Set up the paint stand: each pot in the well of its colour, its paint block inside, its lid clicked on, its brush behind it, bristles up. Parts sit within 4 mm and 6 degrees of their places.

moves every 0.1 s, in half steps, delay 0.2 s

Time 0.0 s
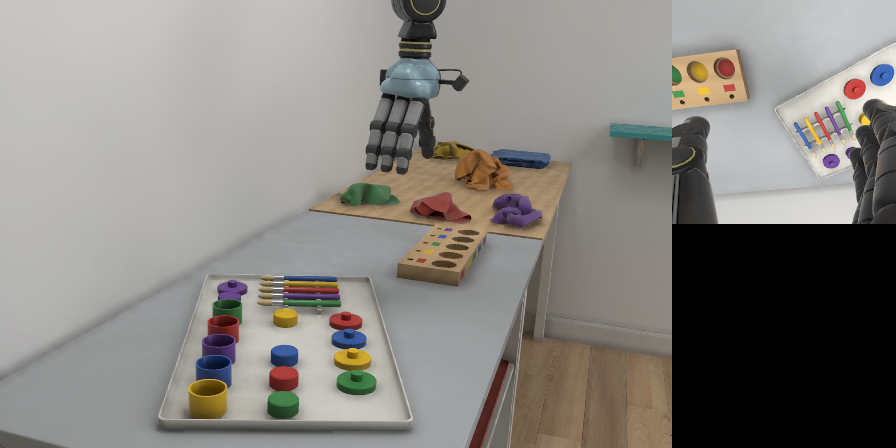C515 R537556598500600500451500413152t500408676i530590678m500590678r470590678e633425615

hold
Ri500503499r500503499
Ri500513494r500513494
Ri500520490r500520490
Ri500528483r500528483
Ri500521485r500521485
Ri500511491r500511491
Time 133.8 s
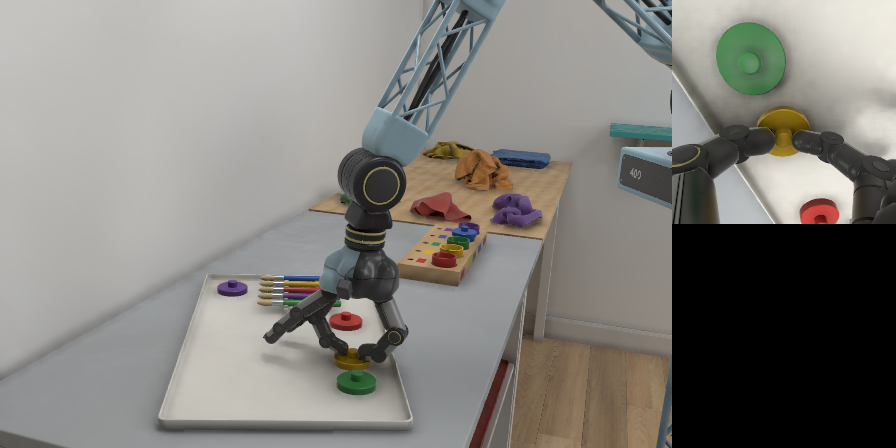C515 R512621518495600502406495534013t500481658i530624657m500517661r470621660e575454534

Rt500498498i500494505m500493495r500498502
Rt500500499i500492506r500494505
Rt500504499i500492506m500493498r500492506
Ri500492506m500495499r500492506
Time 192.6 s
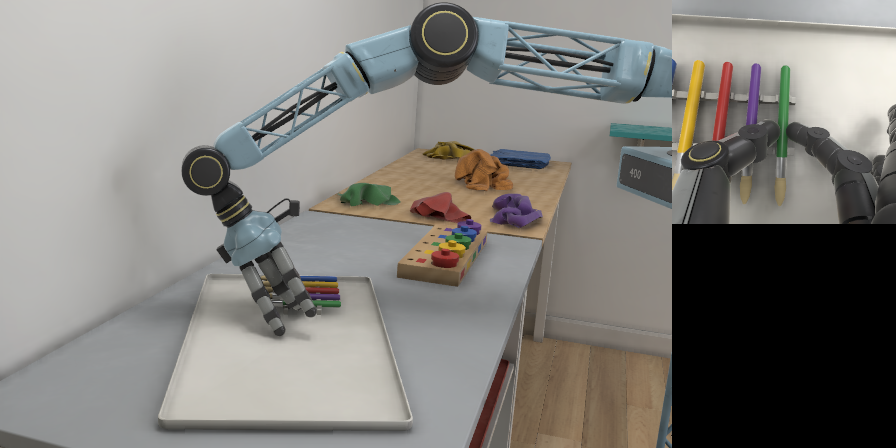C515 R487618569557582503506500400005t500484675i530610669m500512678r470611668e546505588

R500468500i500495503r500492505
R502452500502500500500i500494503r500493504
R505434505504504499500
R511424515511510499500
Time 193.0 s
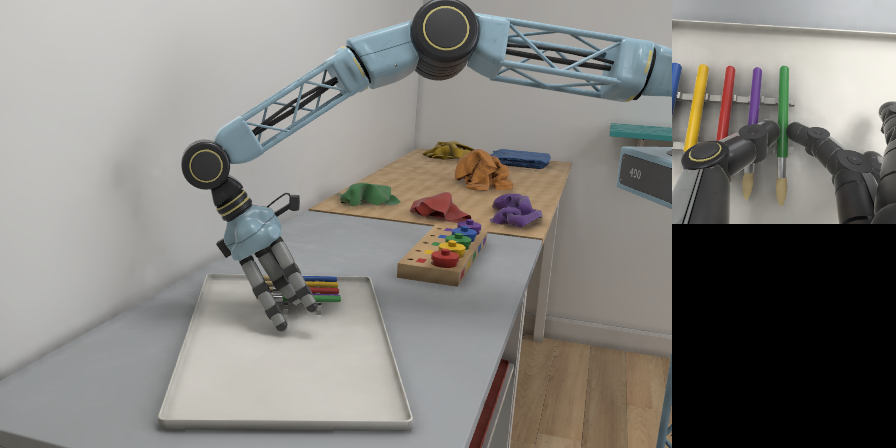C515 R487614569557582503506500400005t500484675i530603673m500512678r470601674e547502588

R526432536525522500500i500497501r500499500
R539450556539534502500
R549466566547540504500
R552480571550542505500i500499500r500498500
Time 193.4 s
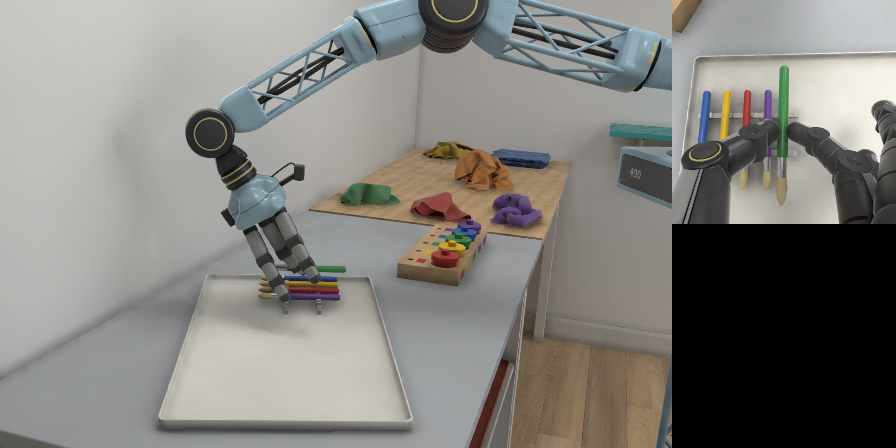C515 R489600572557582507498509400005t500484675i530597675m500512678r470597676e550489589

R552488571552544507500
R551492573551544509500
R551492573551542511500e519456490
R552492571551542511500
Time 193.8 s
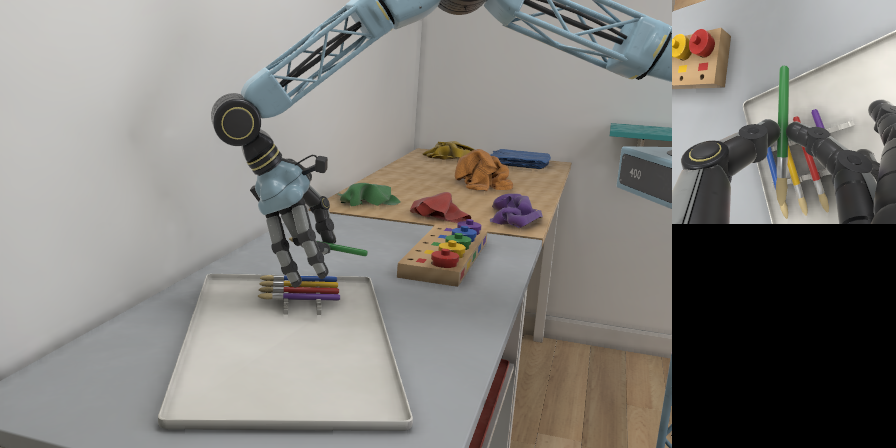C515 R500595587557580518468542415005t500484675i530595676m500512678r470594676e555474589

R552494571549542511500
R551494573548542512500
R551494573550540515500
R551492573549540517500
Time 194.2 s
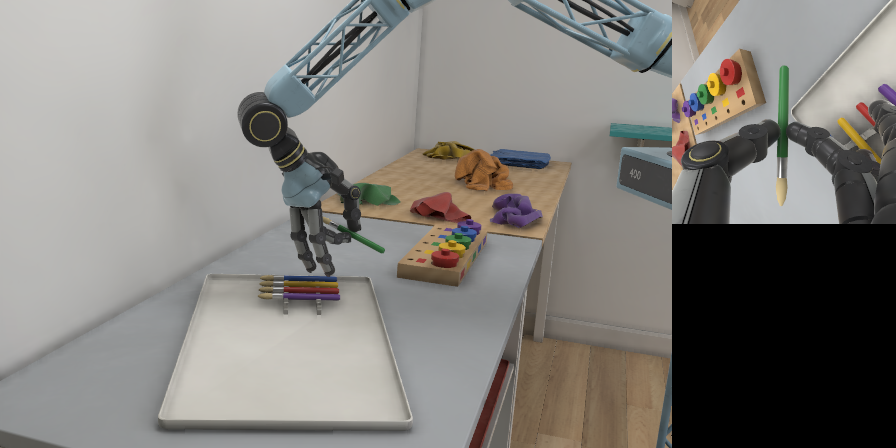C515 R511594603558576528441563449005t500484675i530595676m500512678r470594676e559465586

R552494571549540517500
R551494573547538516500
R551494573547538518500
R552494571549538519500
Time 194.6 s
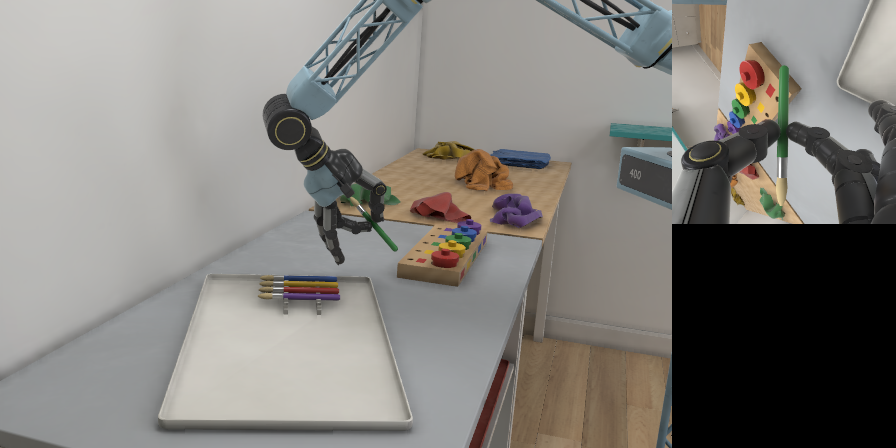C515 R522592618559572537425565493005t500484675i530595676m500512678r470594676e561460582

R552494571549536519500
R552496571546536520500
R551494573546536522500
R551494573546534522500
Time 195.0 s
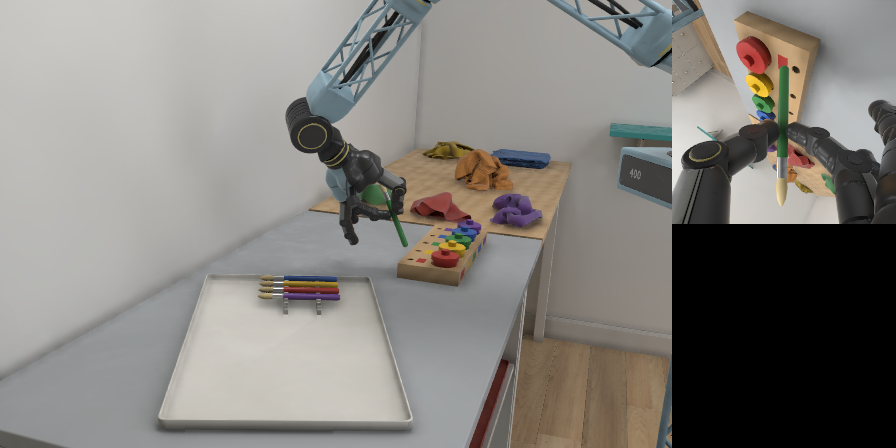C515 R532591632561567543421552531005t500484675i530595676m500512678r470594676e562458577

R551496573546534522500
R551502573544532520500
R551508575533524515500
R547514568522514510500
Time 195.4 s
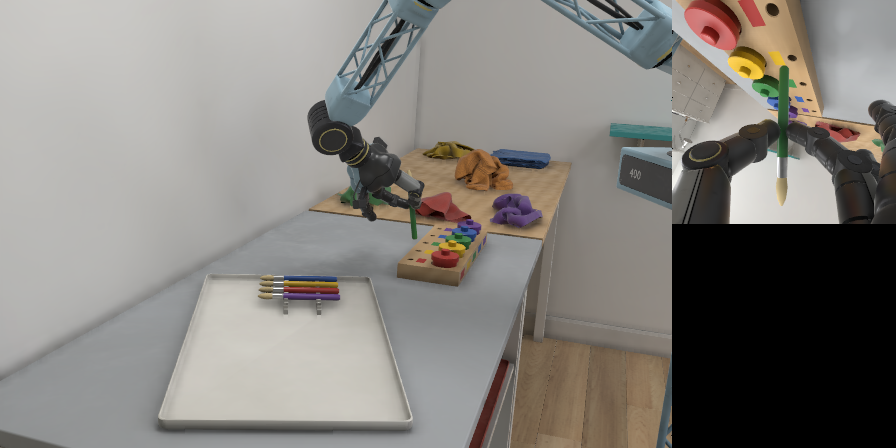C515 R544590650563561548429519568005t500484675i530595676m500512678r470594676e562459573

R532520545511506505500
R515522520
R503514505
hold
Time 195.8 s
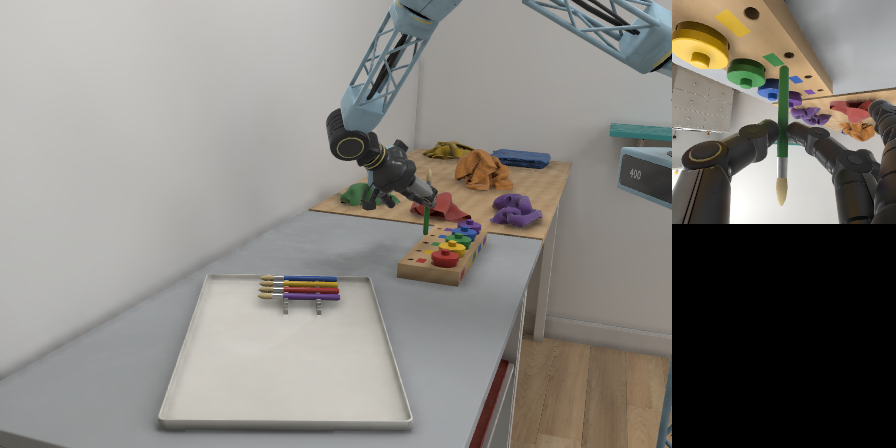C515 R554592663565557550439500579005t500484675i530595676m500512678r470594676e560464574

R500500500
hold
R500502500501500502500
R501512502503500503500e498504501
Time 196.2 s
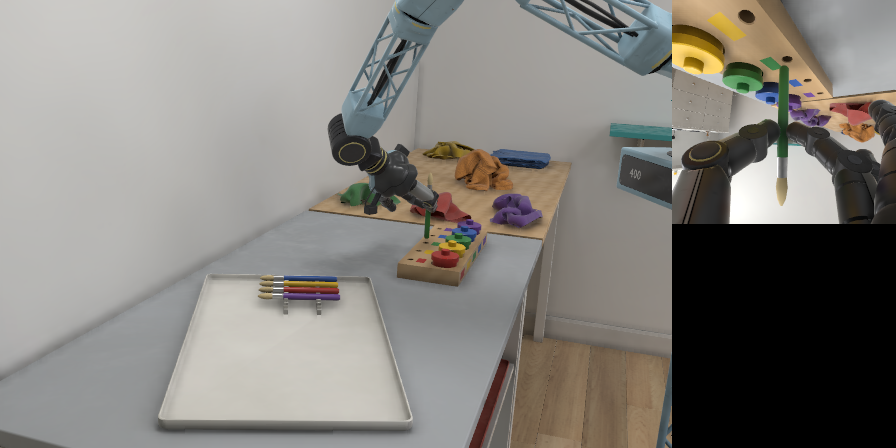C515 R554594664565557551438500579005t500484675i530595676m500512678r470594676e559465574

R501520502504500501500
R500524502
R498522500
R500520500
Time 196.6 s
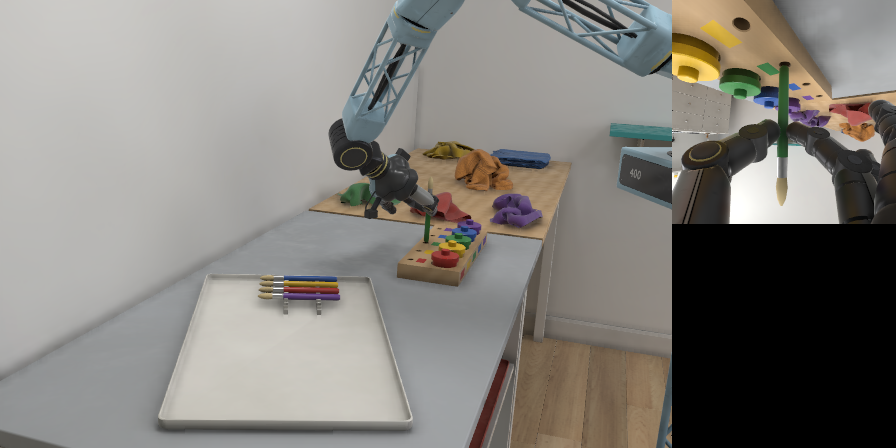C515 R554597664564557552438498579005t500484675i530595676m500512678r470594676e558466574

R502520500
R500520500
R500516500
R500510500
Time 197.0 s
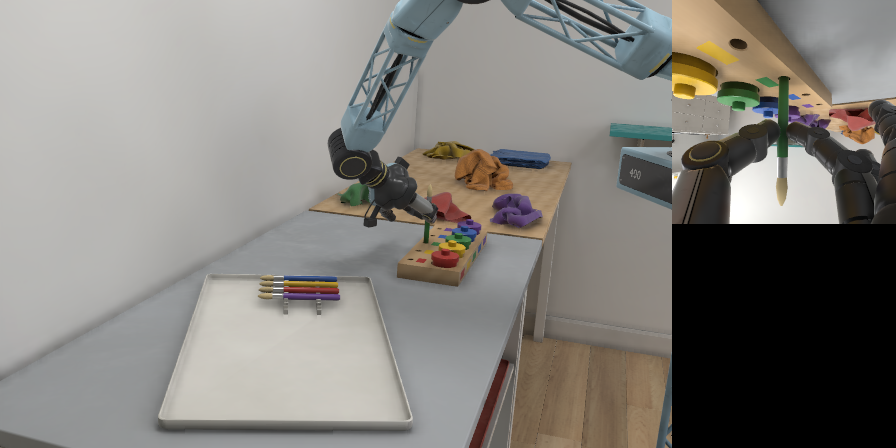C515 R554601664564557552438498579005t500484675i530595676m500512678r470594676e556470575

hold
hold
Rt500506498m500490496
R500502500t500503499m500496498
R498500500t500499500m500501500
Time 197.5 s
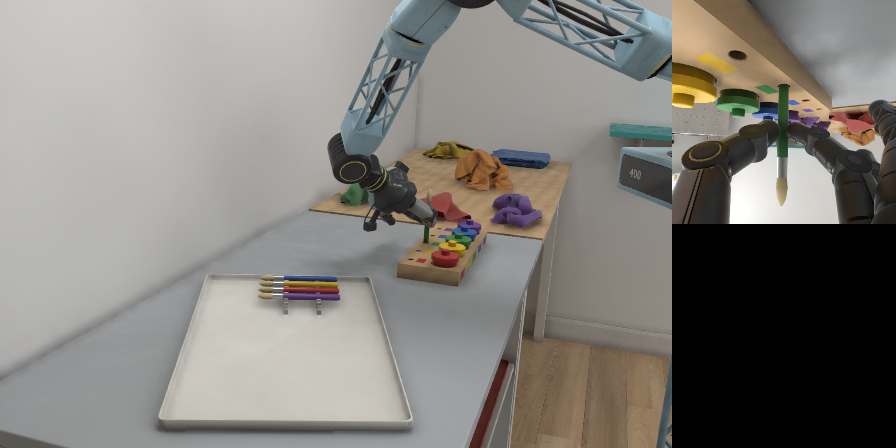C515 R554603664564557552438498579005t500484675i530595676m500512678r470594676e555472575

hold
Rt500499500
R500500498t500499500m500501500
Rt500498500i500502499m500502500r500502499
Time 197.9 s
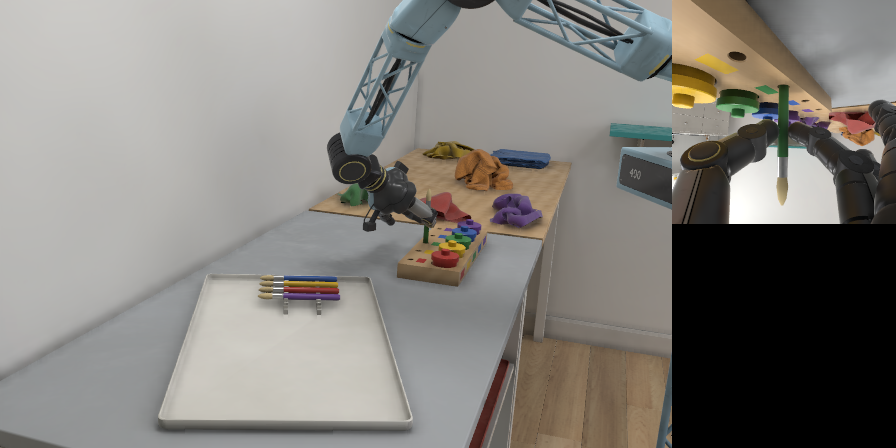C515 R554603664564557552438498579008t500482676i530595676m500514678r470594676e555472575

Rt500494500i500507497m500507500r500507497
Ri500516492r500515492
Ri500517490r500521488
R499498498i500516489r500519488
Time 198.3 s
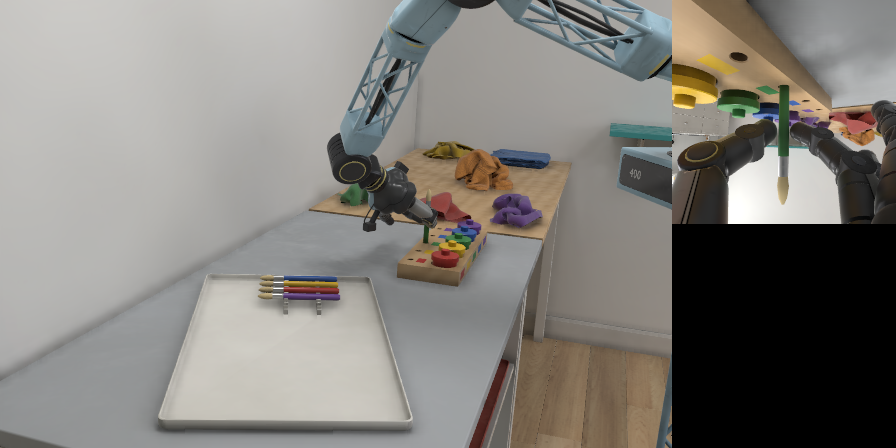C515 R554603664564557552438498579016t500479676i530599674m500518678r470599674e555472574

R485492488i500514489r500514490
R466484473i500511492r500508493
R439486449497506503500r500505496
R419490430494516507500t500501500i500503497m500498500r500503497
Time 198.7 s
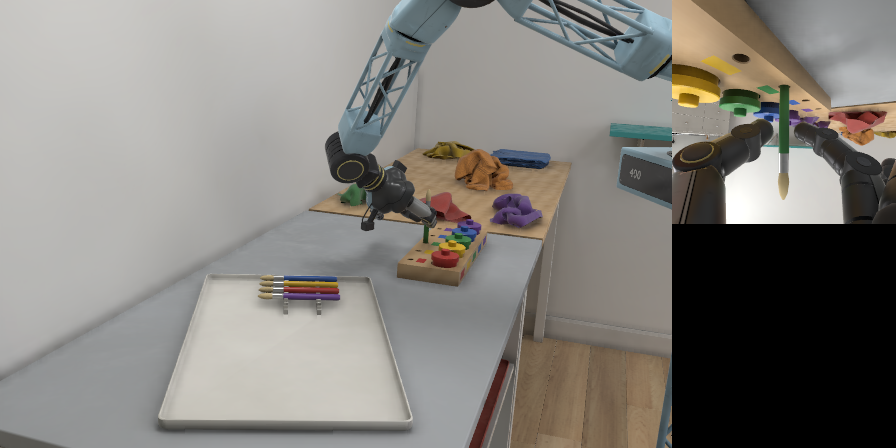C515 R552602662564557552438498579021t500476676i530619661m500521678r470620661e556472574

R403498419491524510500i500501499
R398506414490528514500t500504499i500497502m500493498r500498502
R396512413490532516500t500502500i500501499m500499500r500503497
R397514412490532516500i500500501m500497499r500504497
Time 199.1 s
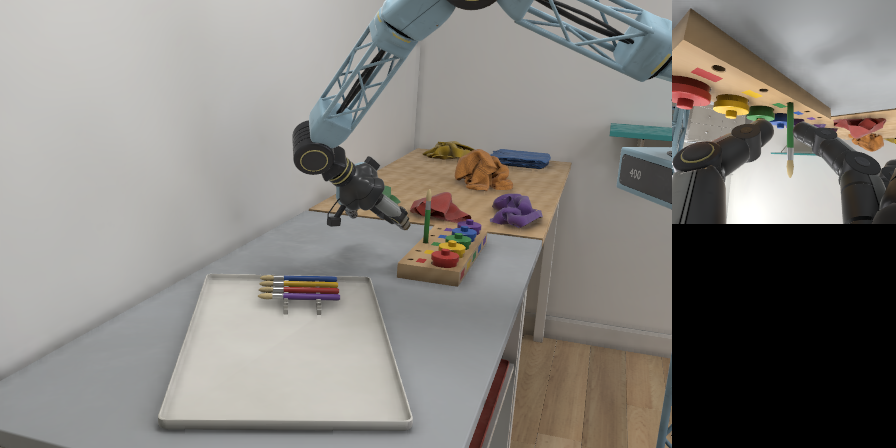C515 R534601647566563542448498585019t500477676i530624657m500520678r470621660e555473573

R396514413490532516500i500502498m500502501
R397514412491532518500r500503497
R397512412493532519500i500501499
R399514412493532519500i500505496
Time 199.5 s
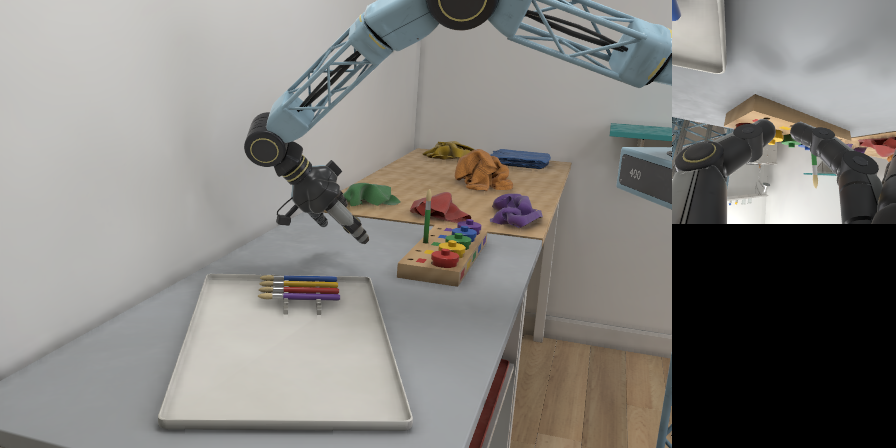C515 R512603628565572523468499595015t500479675i530623658m500518678r470623658e552481576

R404516417494528517500i500505496
R416518427494524515500i500502498
R438518445498516510500
R463516468
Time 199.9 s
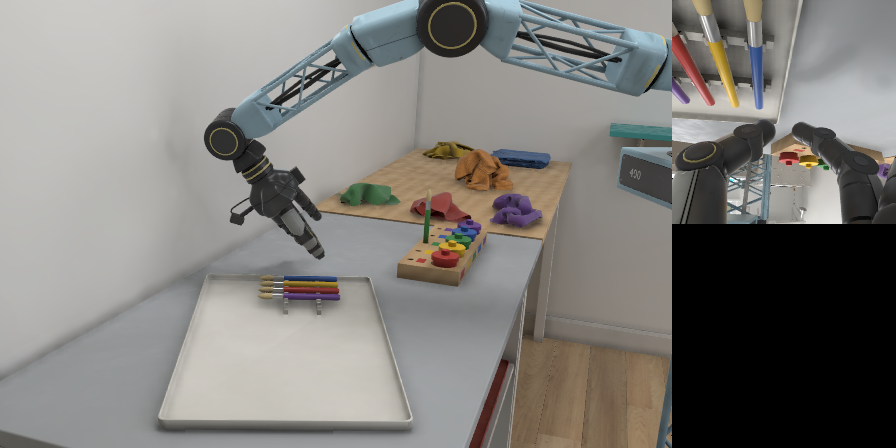C515 R492606610559580508488499599016t500479676i530625656m500519678r470625657e548492578

R483512485i500502498
hold
Ri500503497
hold
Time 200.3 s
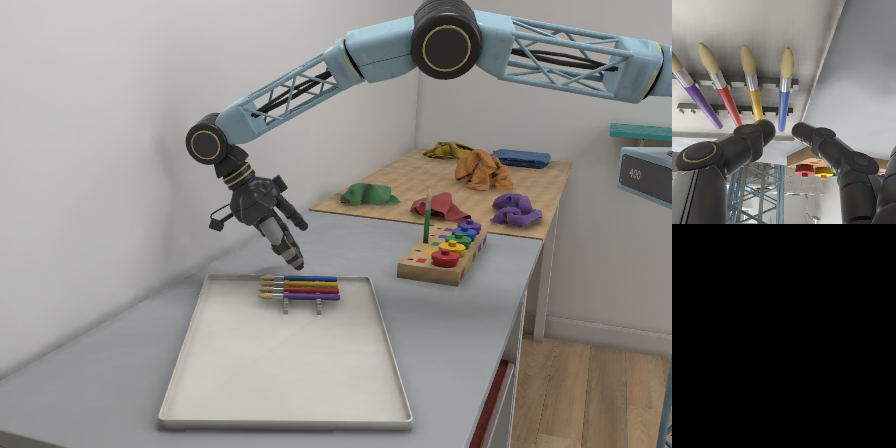C515 R484609603558582504493499600016t500479676i530622659m500519678r470625657e546502578

R500502500
R500512502
R498526501
R498534501498502500500
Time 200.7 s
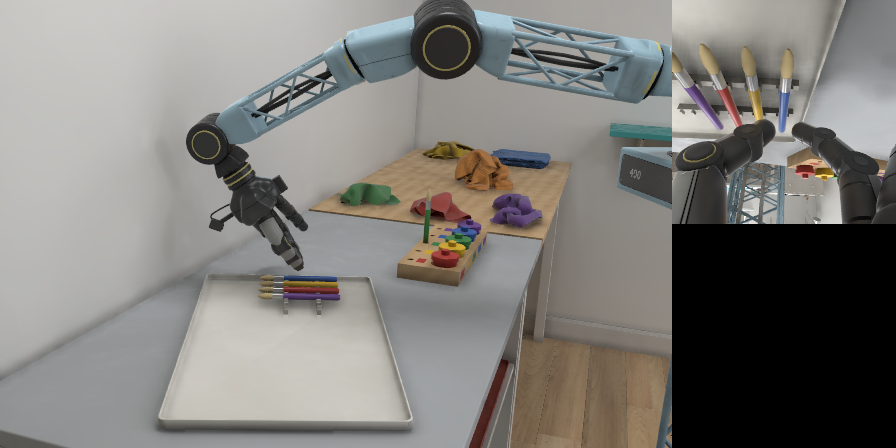C515 R485609603557582504493500600016t500479676i530622659m500519678r470625657e546502578

R500534500t500501500i500503498m500498500
R500526502t500504500m500495500
R500520500
Rt500504500m500495500
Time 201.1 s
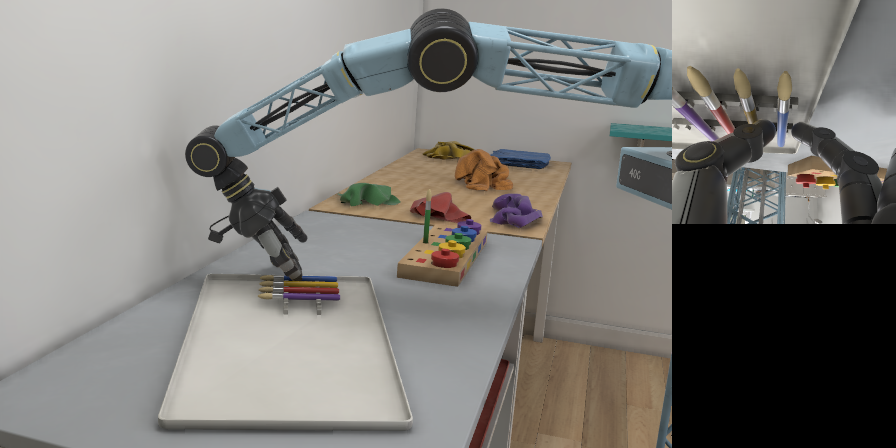C515 R484616604558582503494501600015t500479676i530623658m500518678r470625657e546507580

R500502500t500499500m500495500
Rm500495500
Rt500502499i500499501m500497498r500499501
Rt500506498i500495504m500493496r500495504
Rt500509497i500493506m500490495r500493506
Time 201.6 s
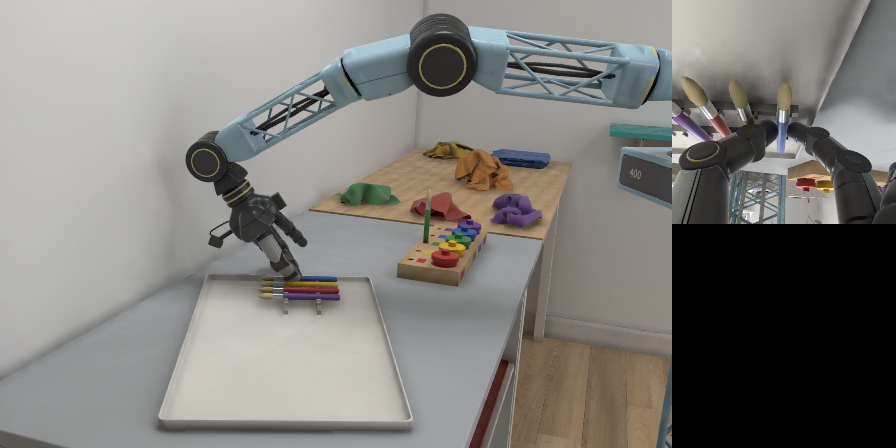C515 R484618604558582503494501600008t500481676i530625657m500513679r470625657e545509580

Ri500492506r500492506
Rt500507498i500492506r500492506
Ri500492506r500492506
Ri500492505r500492505
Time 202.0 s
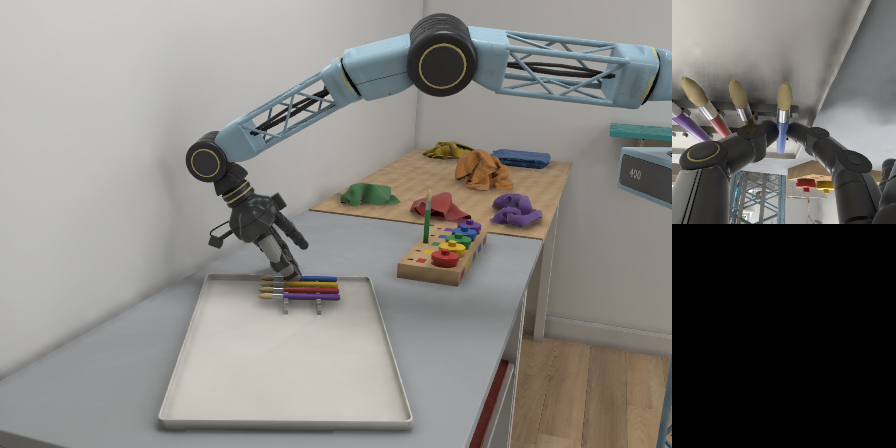C515 R484618604557582503494501600006t500483675i530618662m500512678r470618662e545509580

Ri500492505r500492505
R500494500i500492505r500492505
R502484500i500492505r500492505
R505472505i500492504r500492505
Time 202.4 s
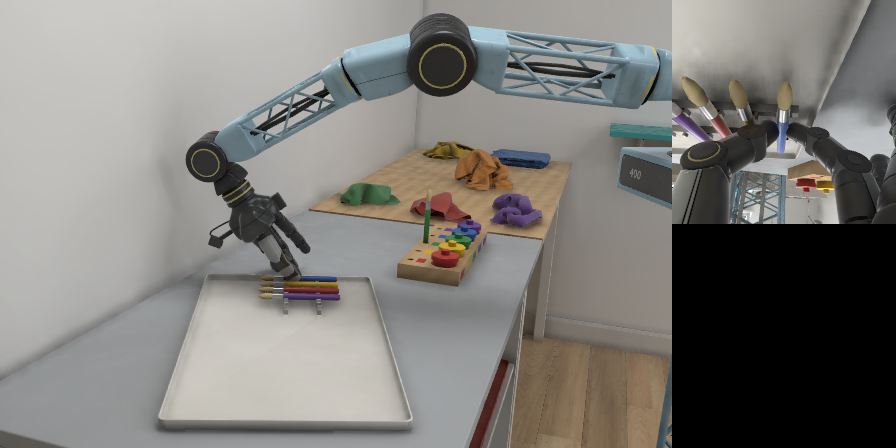C515 R484618604557582503494500600006t500483675i530608669m500512678r470608669e545509580

R514462516498500501500i500492504r500492504
R534456544487496501500
R554454572473490499500
R564462589456486503500i500498501r500498501
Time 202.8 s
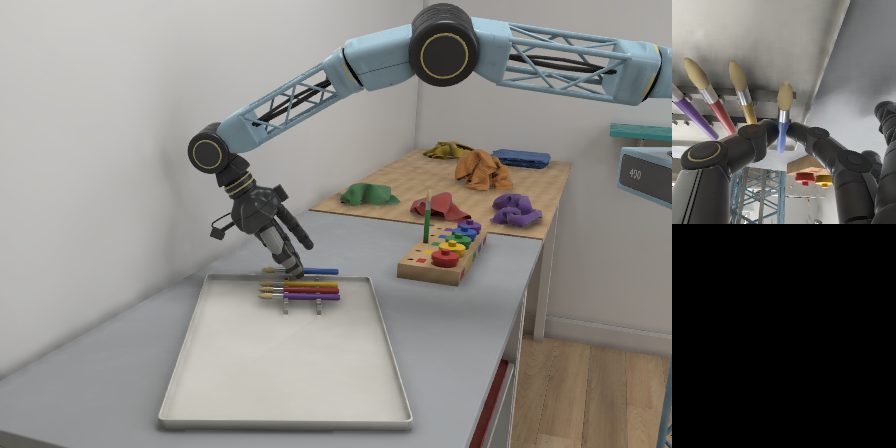C515 R485614605557582503494501600006t500483675i530600674m500512678r470600674e546503580

R567470592443482506500
R569476592439482513500
R568478590440482518500
R568478588445482523500
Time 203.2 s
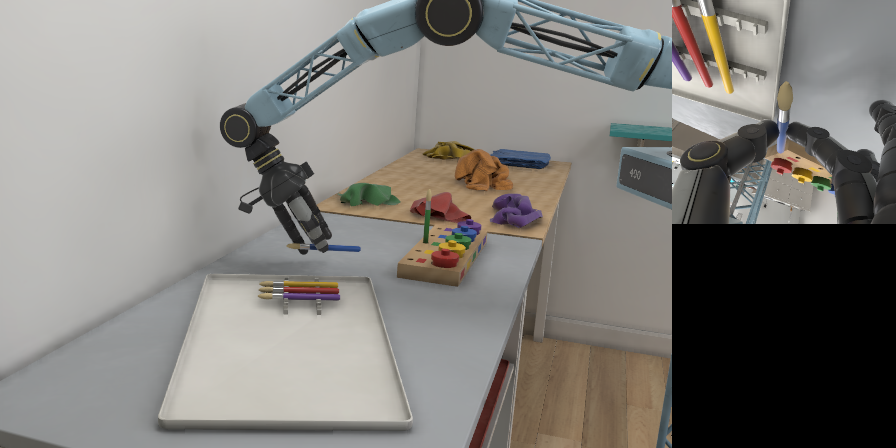C515 R498605621556582484484529594006t500483675i530595676m500512678r470595676e551487597

R567480585447484528500
R565482585450486533500
R567480585451486537500e559476600
R567482583457486540500e558478587
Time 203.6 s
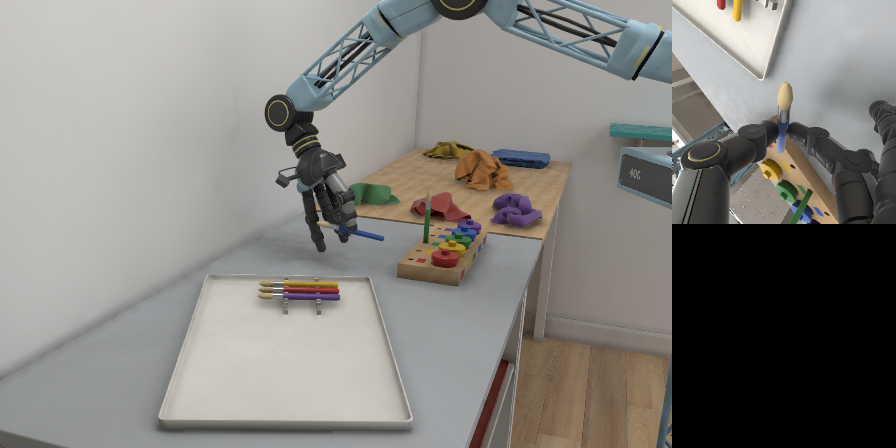C515 R512601638547578458465560572006t500483675i530595676m500512678r470595676e561478623

R566482581459486545500e561480584
R567480583463486548500e562484580
R569482584468488552500e571486584
R568482581472490553500
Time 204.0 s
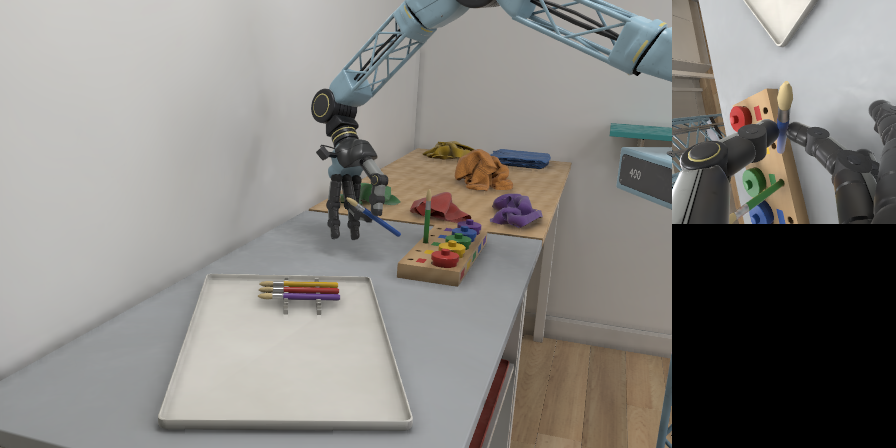C515 R525596655530572438439565546006t500483675i530595676m500512678r470595676e574473643

R570482582477490556500
R570484580481490559500
R574484575485492560500
R580488568489494559500
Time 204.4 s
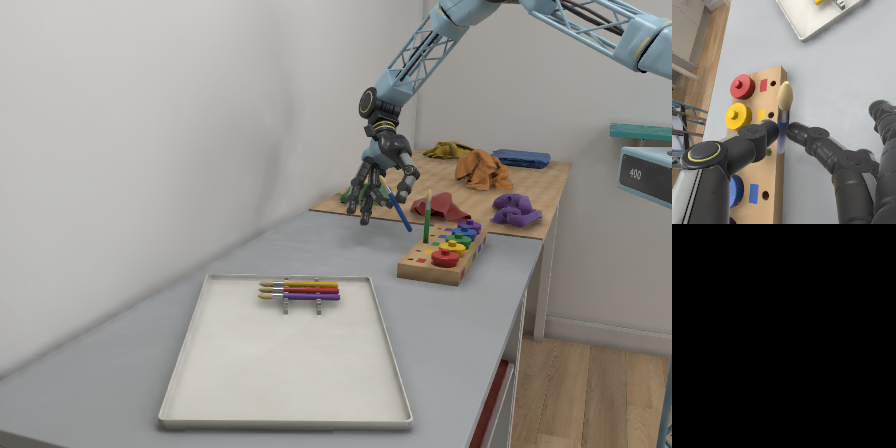C515 R539593672509565425414543528006t500483675i530595676m500512678r470595676e591470661

R579498545494496548500
R576508517498498531500
R556516498500498515500
R534522494
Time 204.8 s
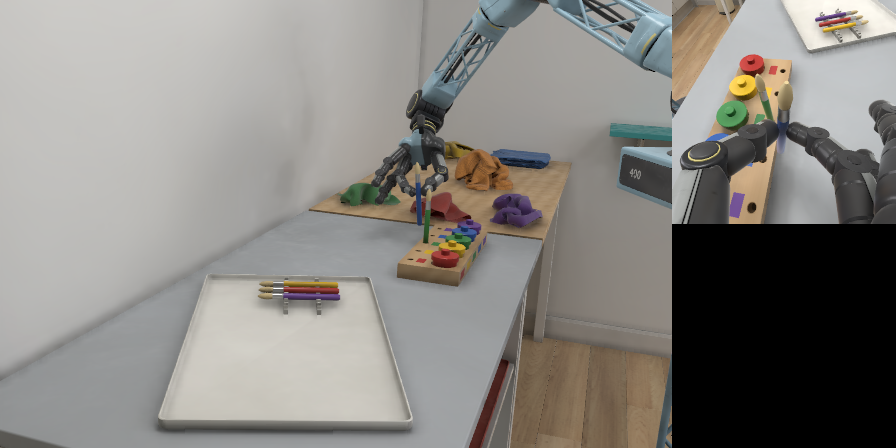C515 R554590686487558420402506521006t500483675i530595676m500512678r470595676e613468676

R516518496
R505508497
R500500498500500500500
hold
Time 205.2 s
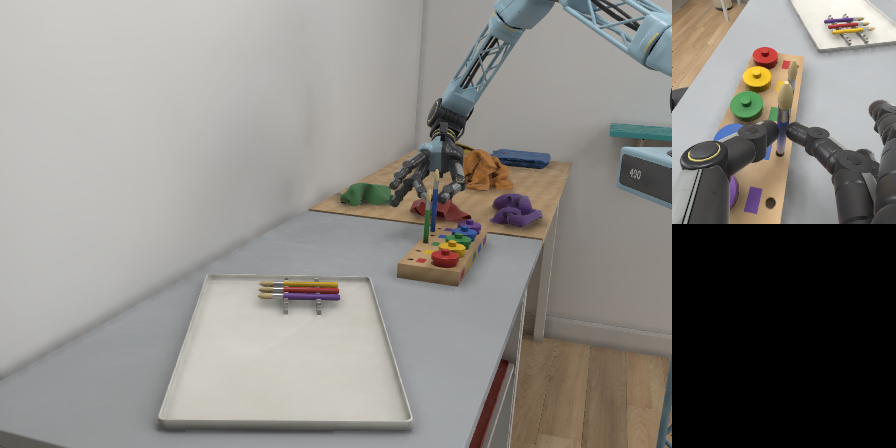C515 R562594685483557419402500520006t500483675i530595676m500512678r470595676e618467679

hold
R500506502
R500514502500500502500
R500520502
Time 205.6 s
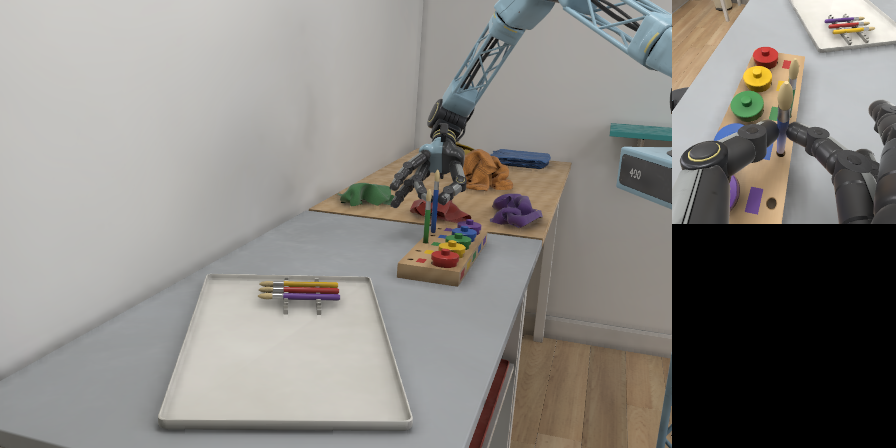C515 R563594685483557419402500520006t500483675i530595676m500512678r470595676e618467679

R500520500
R500520498
R500520498
R500518500
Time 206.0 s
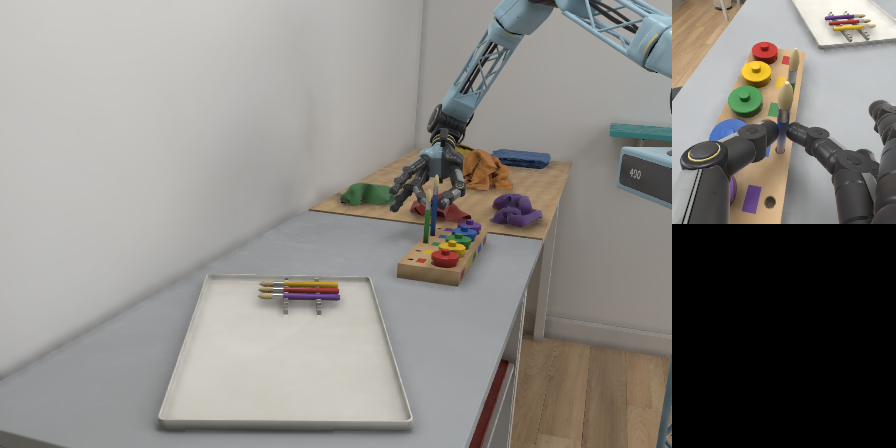C515 R562598686483556419402499520006t500483675i530595676m500512678r470595676e618470681

R500518500
R500512500
hold
hold
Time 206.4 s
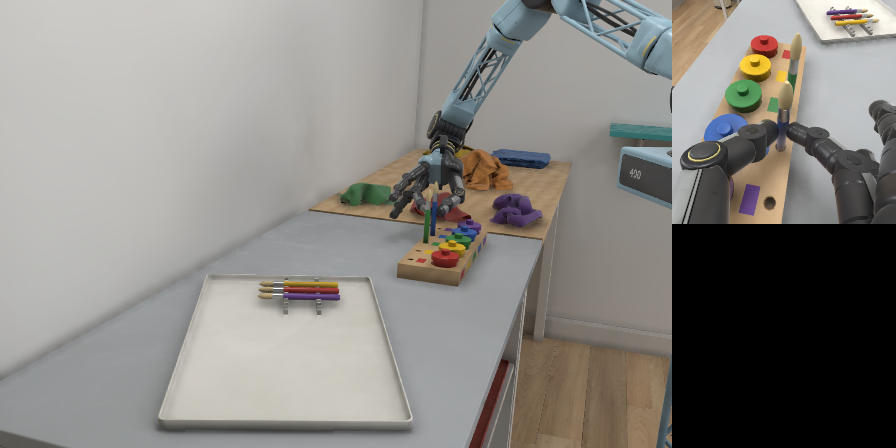C515 R562602685483556419402499520006t500483675i530595676m500512678r470595676e618473682

Rm500492497
R500502500t500503499m500497499
Rt500499500m500500499
R502500500m500501500
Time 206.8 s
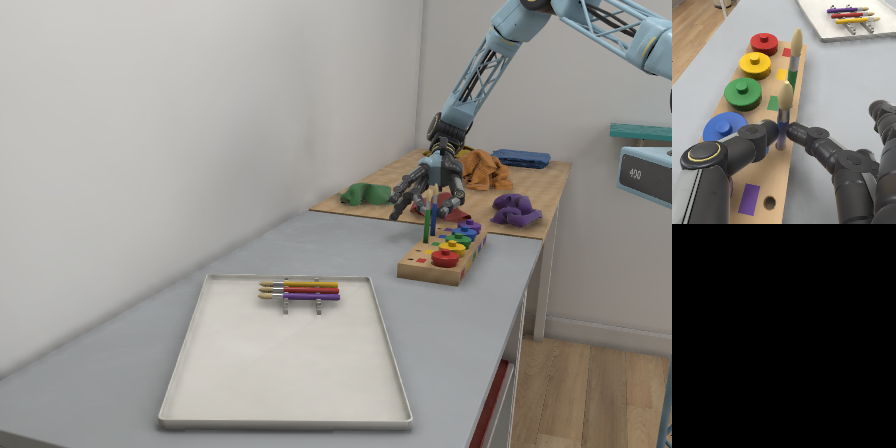C515 R562602685483556419402499520006t500483675i530595676m500512678r470595676e617474682

Rt500499500
R500500500t500499500
Rt500497500m500502500
Rt500493500i500507497m500508500r500507497
Rt500494500i500516491r500517491
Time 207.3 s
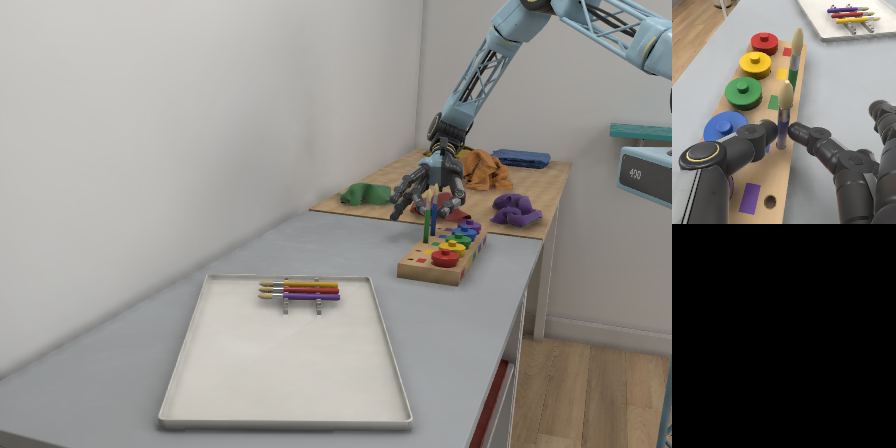C515 R563603686483556419402499520009t500481676i530595676m500514678r470595676e618474682

Rt500497500i500517490m500505500r500520488
R501498502i500516489r500519487
R503486513i500514490r500512491
R499470527i500511492r500509493
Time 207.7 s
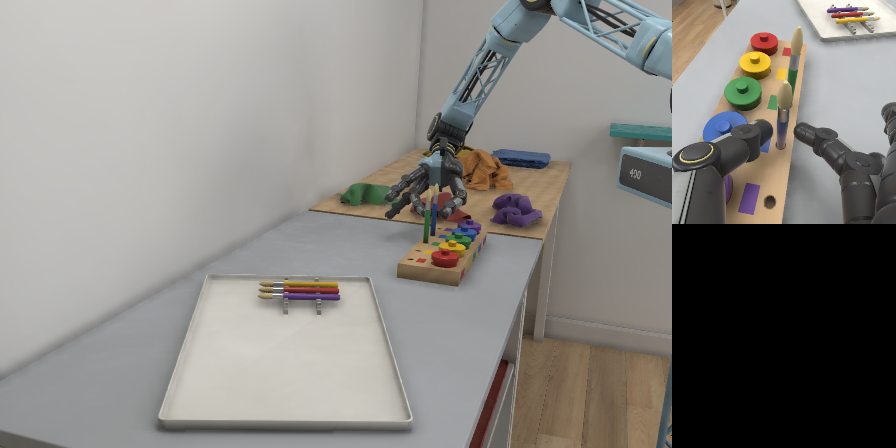C515 R563603686483556419402499520022t500476676i530608669m500521678r470610669e617474682

R487442534500496500500i500507494
R473418534502490500500t500501500i500503497m500498500r500503497
R459410523504480501500
R450420502505470503500t500504499i500502498m500494498r500501499
